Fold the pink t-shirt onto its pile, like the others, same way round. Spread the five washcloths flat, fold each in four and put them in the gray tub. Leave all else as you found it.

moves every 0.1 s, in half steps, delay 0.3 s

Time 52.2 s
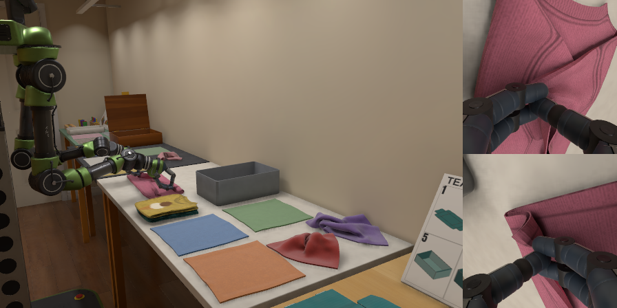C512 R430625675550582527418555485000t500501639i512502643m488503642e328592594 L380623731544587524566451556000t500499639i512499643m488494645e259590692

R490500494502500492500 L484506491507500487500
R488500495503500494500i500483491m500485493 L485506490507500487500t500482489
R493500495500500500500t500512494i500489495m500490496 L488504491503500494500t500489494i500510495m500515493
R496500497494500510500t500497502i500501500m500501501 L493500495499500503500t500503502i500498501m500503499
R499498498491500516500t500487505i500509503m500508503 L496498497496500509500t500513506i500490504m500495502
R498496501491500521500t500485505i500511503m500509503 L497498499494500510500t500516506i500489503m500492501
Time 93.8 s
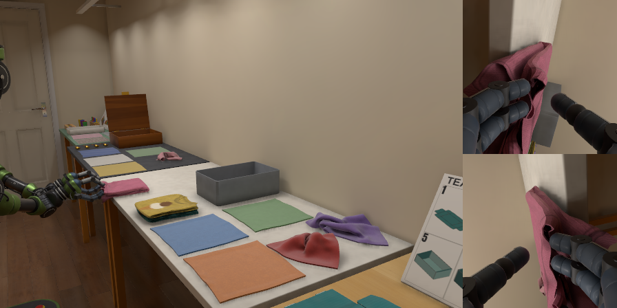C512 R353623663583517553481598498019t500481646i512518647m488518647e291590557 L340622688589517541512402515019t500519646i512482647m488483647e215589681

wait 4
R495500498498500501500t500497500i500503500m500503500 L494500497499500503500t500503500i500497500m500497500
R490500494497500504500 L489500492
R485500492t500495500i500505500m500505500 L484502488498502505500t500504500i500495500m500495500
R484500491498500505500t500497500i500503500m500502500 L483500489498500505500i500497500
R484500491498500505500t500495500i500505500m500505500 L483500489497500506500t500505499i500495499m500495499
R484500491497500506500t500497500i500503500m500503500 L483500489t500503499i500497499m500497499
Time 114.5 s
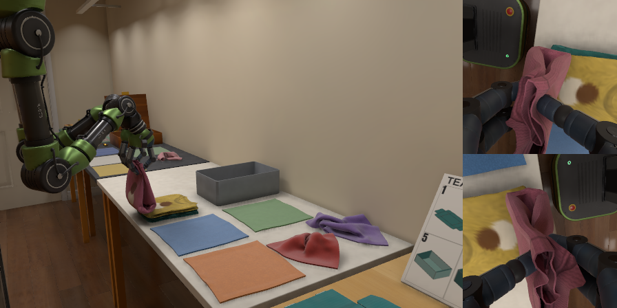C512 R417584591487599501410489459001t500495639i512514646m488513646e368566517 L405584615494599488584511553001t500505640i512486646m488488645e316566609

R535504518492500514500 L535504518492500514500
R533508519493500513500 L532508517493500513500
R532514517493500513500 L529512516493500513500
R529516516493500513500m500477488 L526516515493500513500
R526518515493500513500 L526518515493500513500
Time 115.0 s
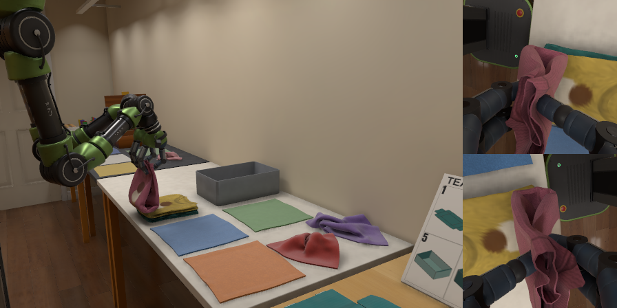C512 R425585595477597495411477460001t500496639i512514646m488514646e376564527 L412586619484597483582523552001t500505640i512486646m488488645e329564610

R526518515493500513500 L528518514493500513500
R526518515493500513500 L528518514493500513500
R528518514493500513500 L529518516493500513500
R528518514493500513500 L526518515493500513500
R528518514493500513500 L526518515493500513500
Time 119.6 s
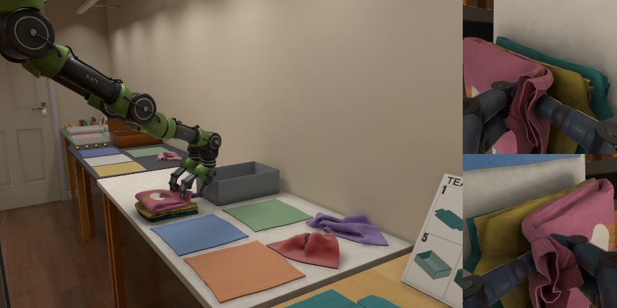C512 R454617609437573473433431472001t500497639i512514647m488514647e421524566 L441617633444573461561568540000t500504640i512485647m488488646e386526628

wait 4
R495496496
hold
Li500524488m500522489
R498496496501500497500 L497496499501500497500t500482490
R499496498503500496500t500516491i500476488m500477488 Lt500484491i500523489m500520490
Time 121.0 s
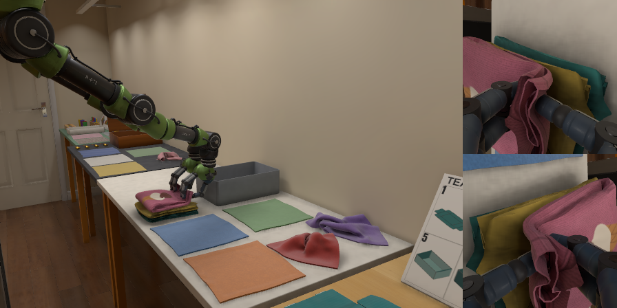C512 R454617609438574474432433471002t500496640i512515647m488514647e419527564 L442617634445574462562567541001t500504640i512485647m488487646e384528627

R503496501503500494500t500491501m500506500 L501496502503500494500t500508501i500495500m500494500
R504496503505500488500t500493501i500502500m500502500 L505496504505500488500m500498500
R506494503509500484500t500494501i500501500m500501500 L507494505509500484500t500503500i500499500m500499500
R510492506510502481500 L510492506510500481500
R512490505512502480500t500495501i500501500m500501500 L512490505512500480500i500499500m500499500
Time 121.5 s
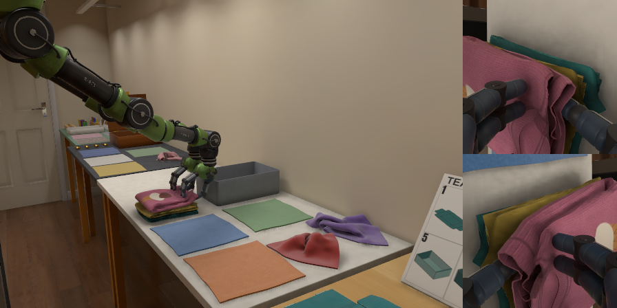C512 R456616610441577475430436470025t500479645i512521646m488521647e417532562 L443616634448577463564564542025t500522646i512479647m488479647e381532626

R512490505512500480500 L511490508511500478500t500499500
R512492505512500480500t500499500 L511492508510500481500
R511492508510500481500t500503499 L511492508508500482500
R511492508508500482500t500502499 L513492507509500484500
R511492508508500485500t500505498i500497499m500497499 L512492505509500484500
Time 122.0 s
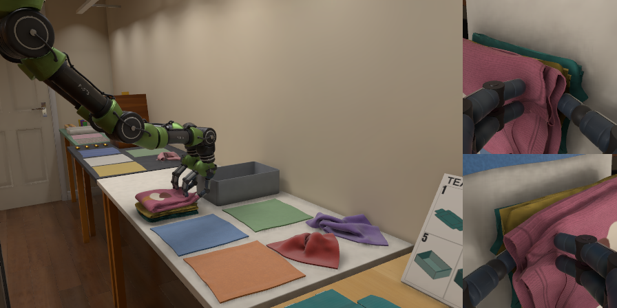C512 R459615611452586482421449465032t500473646i512521646m488522647e409542556 L446615636459586470573550547028t500524646i512478647m488478647e372542624

R513490507508500485500t500508497i500494498m500494498 L512490505509500484500
R512492505508500485500t500510497i500493498m500492498 L510492506508500485500
R512490505509500484500t500499501i500503501m500502501 L511490508508500485500
R510492506509500484500 L511492508508500485500
R510486506509500484500m500506501 L512486505509500484500t500501500i500499500
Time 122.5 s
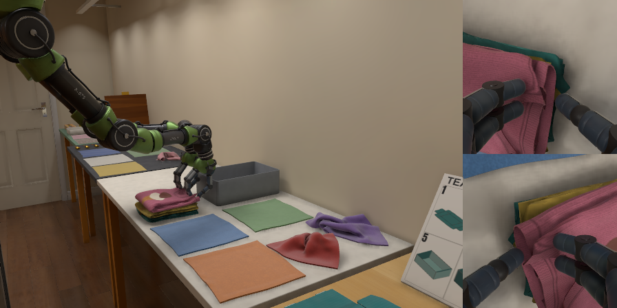C512 R462614613463592488416462463022t500479644i512518645m488518645e406546553 L449614638471592476578538550027t500523646i512478647m488478647e368546622

R506472503509500484500t500497501 L506474503509500484500
R504460503510500481500i500502500m500502500 L503460501510500481500m500499500
R502450499512500480500i500501500 L503450501512500480500
R496446497510500481500t500498500i500502500m500502500 L496446497512500480500t500501500i500498500m500498500
R489440492509500484500 L489440492508500482500
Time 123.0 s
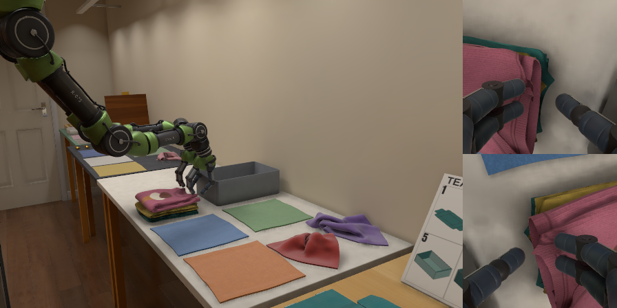C512 R465611615475597494412475461028t500477645i512522647m488522646e401550549 L452611639482597482582525552029t500524646i512478647m488478647e362550620

R478436489508500485500t500498500i500502500m500502500 L478436489508500485500t500502500i500498500m500498500
R474434485508500485500m500502500 L474434487507500487500
R471432484507500487500t500498500i500502500m500502500 L471432484507500487500t500502500i500498500m500498500
R471432484507500487500 L471430484507500487500
R474440487506500490500 L474440487507500487500
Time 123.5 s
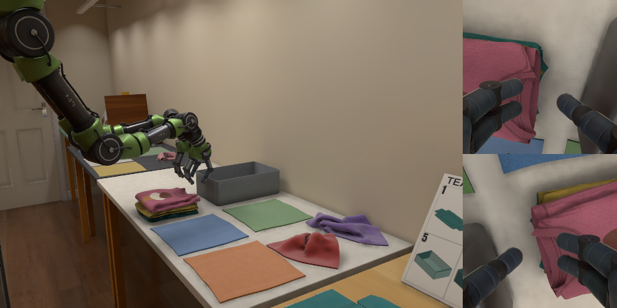C512 R463599614488599502409490459032t500475645i512524647m488524646e394556543 L451599639495599489584510553032t500525646i512476647m488476647e354555617

R484462491503500494500 L482462492
hold
hold
hold
R497498499 L499498498
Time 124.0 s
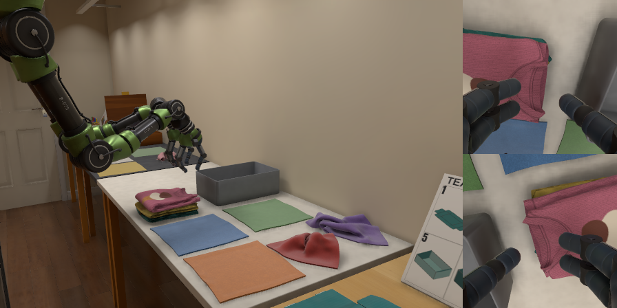C512 R459587611497600506409499459036t500473645i512526647m488526646e389558540 L446587636504600493585500553035t500527646i512474647m488474647e348558615

hold
hold
hold
R497498499 L498496496
R497498499
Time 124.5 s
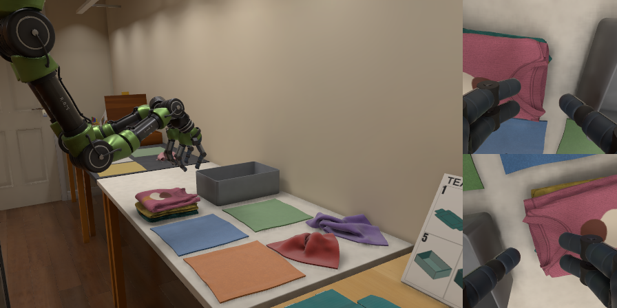C512 R459587612496600506409499459036t500473645i512526647m488526646e390558540 L446587636504600493585500553035t500527646i512474647m488474647e348558615

hold
hold
hold
B501496500
B502489500
B503481500
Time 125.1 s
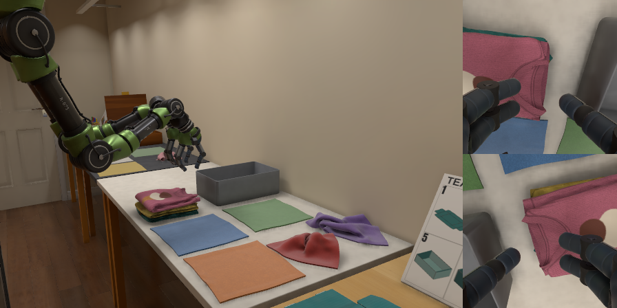C512 R459587612496600506409499459036t500473645i512526647m488526646e389558540 L446586636504600493585500553035t500527646i512474647m488474647e348558615

B505473500
B507464500
B508456501
B509450501
B510445500
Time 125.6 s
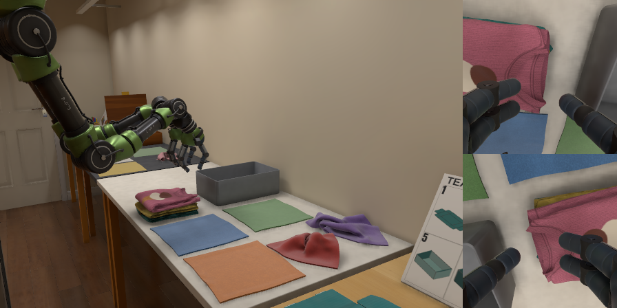C512 R464586605497600506409499459036t500473645i512526647m488526646e397558531 L452586629504600493585500553035t500527646i512474647m488474647e356558606

B511440500
B511436500
B512433500
B512432500
B513431501
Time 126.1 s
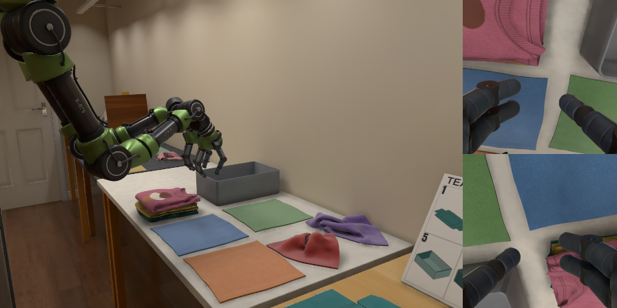C512 R483586582496600506409499459036t500473645i512526647m488526646e416558507 L470586606504600493584500554035t500527646i512474647m488474647e375558582

B513432501
B512433501
B511436500
B511440500
B510446500
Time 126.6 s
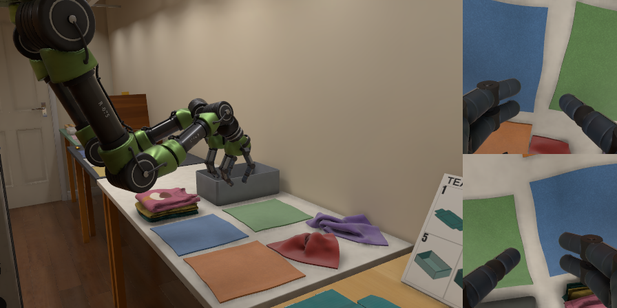C512 R507587552496600506409499459036t500473645i512526647m488526646e440558478 L494586576504600493584500554035t500527646i512474647m488474647e399558553

B509451500
B508458500
B506465501
B504473500
B503481500
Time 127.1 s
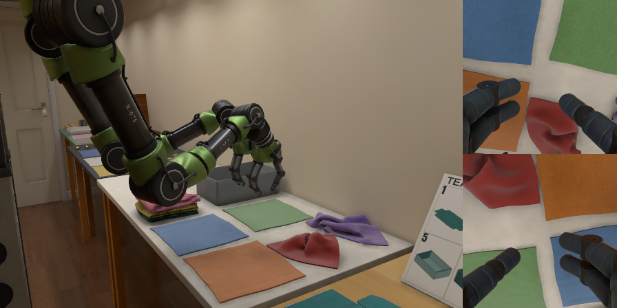C512 R526587528496600506409499459036t500473645i512526647m488526646e458558455 L514586552504600494584500554035t500527646i512474647m488474647e417558530

L495498503 B502490500
hold
hold
hold
hold
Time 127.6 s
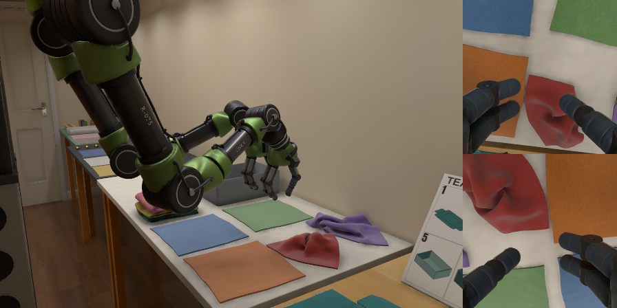C512 R533587520496600506409499459036t500473645i512526647m488526646e464558448 L520586544504600494584500554035t500527646i512474647m488474647e422558523

hold
hold
R516510484500502500500t500499500i500501500m500501500 L506512490t500501500i500499500m500499500
R532520471497506499500m500502500 L513526482503500501500t500502500
R546530459496508497500 L519538476504502503500
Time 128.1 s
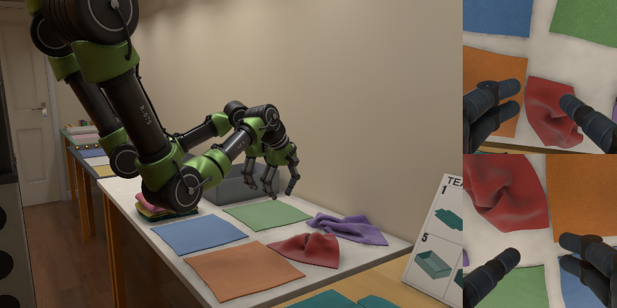C512 R533586520496600506409499459036t500473645i512526647m488526646e464558448 L520586545504600493584500554035t500527646i512474647m488474647e422558524

R551532456496508497500t500499500i500502500 L521540472i500499500m500498500
R551534456496508497500t500499500m500501500 L520540471504502503500i500499500
R551532456496508497500t500498500m500501500 L521540472505500502500t500501500i500498500
R551532456496508497500m500501500 L520540473
R550532457498508496500i500501500m500502500 L520540473504502500500t500502500i500498500m500499500
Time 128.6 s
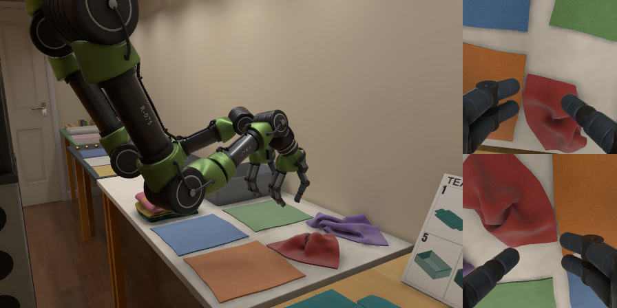C512 R541592514497600504407499463038t500472645i512527647m488527647e466558446 L523593541502600495585501553038t500529646i512473647m488473647e424558522

R550532457496508497500t500499500 L520540473503502501500
R550532457496508497500t500499500i500502500 L520540473504502503500m500498500
R551532456496508497500t500499500 L520540473i500499500
R550532457 L520538473504500500500
R539538467499504498500 L516538480
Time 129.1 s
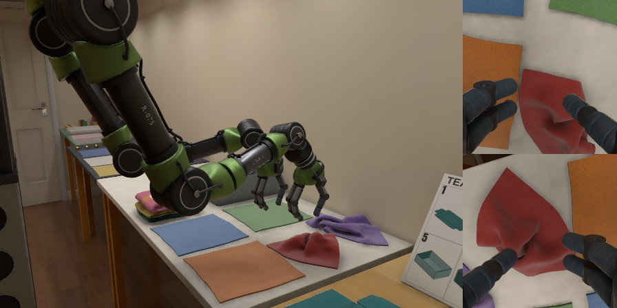C512 R552599505499600502405499468042t500470645i512529647m488529647e470557445 L528602535501600498585500552042t500530646i512471647m488471647e427556520

R529544478499502498500 L511536487
R520548487 L509536491500500500500
R519548489 L507534492
R519548489 L505534493
R518546490 L505532493
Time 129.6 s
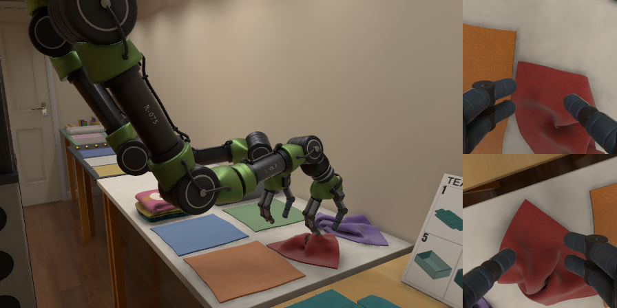C512 R561608498499600500404499471043t500469645i512530647m488530647e473556443 L532610531500600500585500552043t500531646i512470647m488470647e431554518

R511532492 L502522495
L501510497
hold
hold
hold
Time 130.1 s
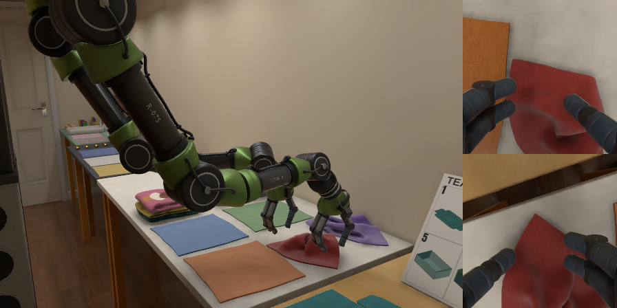C512 R565617496499600500404500472043t500469645i512530647m488530647e476555444 L534617529500600500585500552043t500531646i512470647m488470647e432553518

hold
hold
R498498501 L498500501
R499498503 L497500504
hold
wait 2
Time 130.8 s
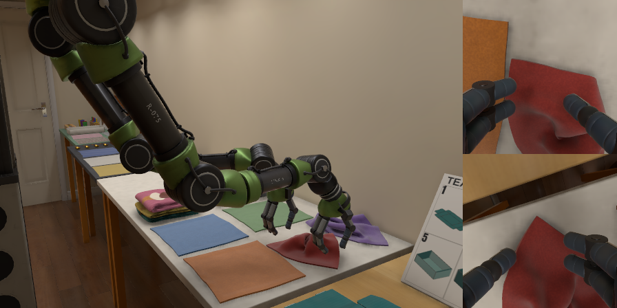C512 R565617496500600500404500472043t500469645i512530647m488530647e476555444 L534617530500600500585500552043t500531646i512470647m488470647e433553518

hold
R492510498 L497510499
R485522494 L497520499
R480532493 L496530500500502500500
R479532491 L496532502
R479532491499502498500 L496532502
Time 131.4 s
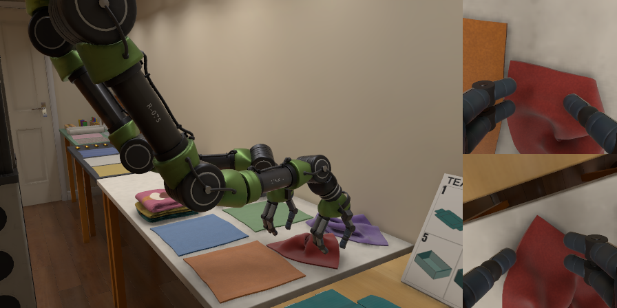C512 R565619496500600500404500471043t500469645i512530647m488530647e475556443 L534619530500600500585500552043t500531646i512470647m488470647e433553518

R482530492 L498530501
R485526494 L497524499
R492518498 L498516501
R496510500 L498510501
R497508499 L498508501
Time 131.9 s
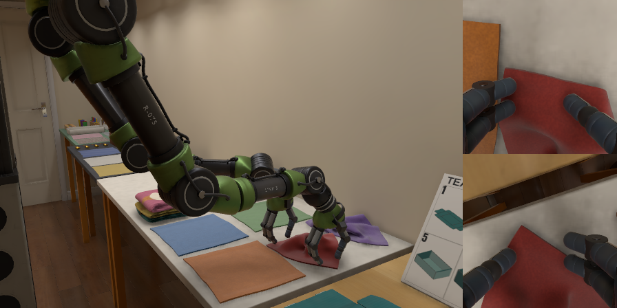C512 R561626494500600500404500472043t500469645i512530647m488530647e472557442 L534626530500600500586500552043t500531646i512470647m488470647e434553518

R498508501 L497508499
R499508498 L497508499
R500506500 L497508499
R497506499 L497508499
R497506499
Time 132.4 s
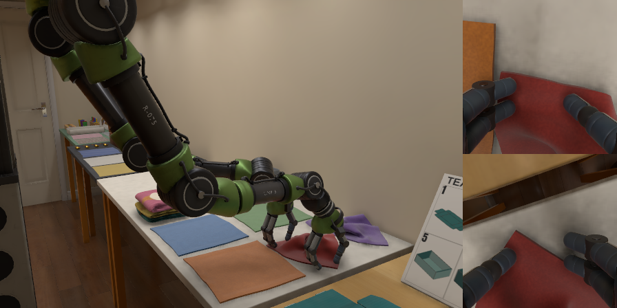C512 R561629494500600500404500472043t500469645i512530647m488530647e472557442 L534628530500600500586500552043t500531646i512470647m488470647e434552518

Rt500499500
hold
hold
R500504500t500503500i500497500m500497500 L495506498t500496499i500503499m500503499
R502504499t500512497i500490498m500491498 L492506498t500489497i500509498m500509498
R503504501t500523493i500481495m500482495 Lt500478493i500517496m500517496
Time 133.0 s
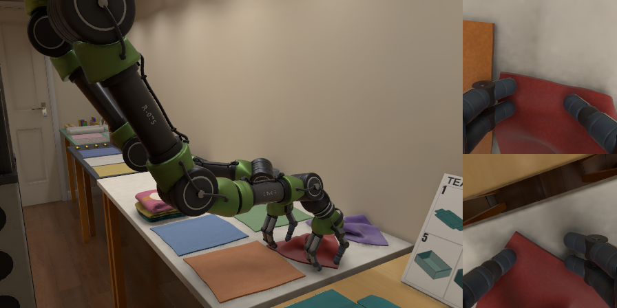C512 R561629494501600500404501472043t500470645i512530647m488530647e472557442 L534629530500600500586500552043t500531646i512470647m488470647e435552518

R503504501t500532486i500474491m500474491 L492504498t500469486i500524492m500525492
R504500503t500525489i500478492m500478492 L491502496t500474487i500522492m500523492
R504498503t500511496i500488497m500488497 L491500496t500486495i500514496m500514496
R503496501t500500503i500496500m500497501 L491498496t500496501i500507499m500507499
R503496501t500497504i500498501m500499502 L491498496t500499503i500504501m500503501
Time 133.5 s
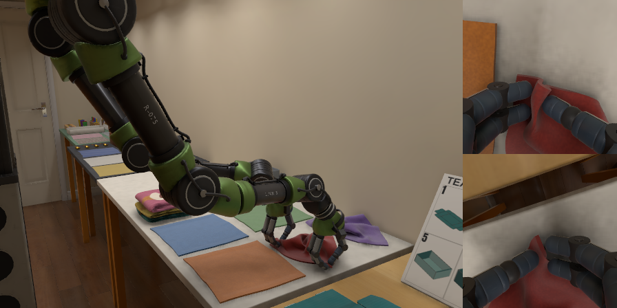C512 R562630494500600500404500472000t500497635i512509641m488508640e474556443 L533630530500600500586500552000t500506637i512488642m488489641e434553518

R505498502t500494505i500501502m500503503 L491498496t500500503i500503501
R505498502t500490506i500505503m500506503 L492500498t500501502i500503500m500502500
R505500502t500488506i500508504m500509504 L492500498t500501502m500502500
R503500501t500492504i500505502m500505502 L492502498t500499501m500503500
R503502501t500494503i500503501m500503502 L491502496t500496499i500505499m500505499
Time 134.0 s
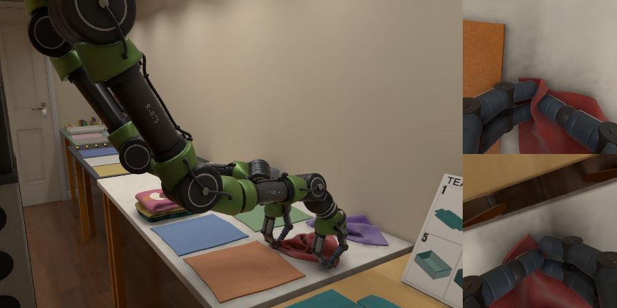C512 R563630495501600500404500472000t500492641i512509644m488509644e475556444 L532629529500600500586500552001t500507641i512489644m488489644e432554518

R503502501t500498503i500498501m500499501 Lt500493497i500507498m500507498
R504502500t500506498i500493498m500494498 L493502495t500486493i500513495m500513495
R504504500t500517492i500484494m500484494 L494502497t500482490i500515493m500516493
R504504500t500526484i500476488m500476488 L491502496t500478487i500519491m500519491
R504500503t500520488i500482491m500482491 L491502496t500477486m500519490
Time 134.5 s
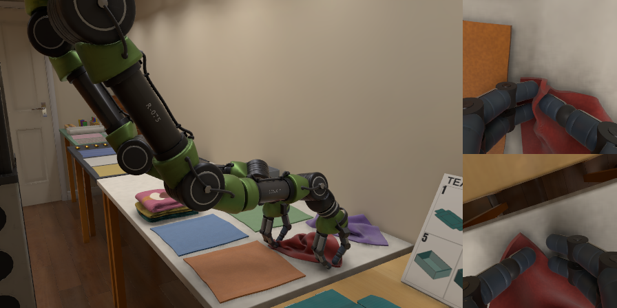C512 R565629495501600500404501472007t500489644i512513646m488513646e476555444 L530629528500600500586500552000t500508642i512491644m488490644e431554517

R503498501t500512493i500488494m500487494 Li500519490
Rt500507498i500492497m500492497
Rt500504499i500494498m500494498
Rt500490507i500505504m500504504
R498498501t500493506i500502503m500502503
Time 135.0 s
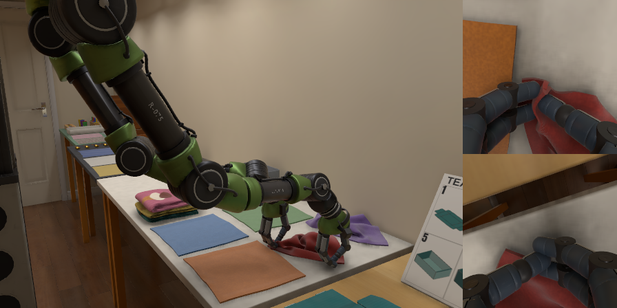C512 R566630495500600500404500472000t500500639i512503643m488503643e477554445 L529629528500600500586500552000t500507641i512492644m488492644e430555517

Rt500495505i500500502m500500502
Rt500499503i500498501m500498501
Rt500502501i500497501m500497501
Rt500503501i500496501m500496501
Rt500506497i500495498m500495498
Rt500519489i500484492m500484492
